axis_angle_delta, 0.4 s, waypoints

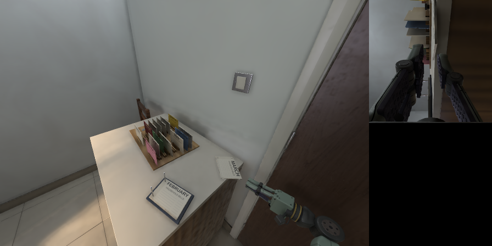R 649 -216 11, 52 85 -2, -1 -2 -100, 18. Base. Camera 245 18 551, 85 17 -50, 20 -98 0

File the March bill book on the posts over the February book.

position: 0.7 -0.9 -0.7; rotation: 0.11 -0.14 -0.98 8.1
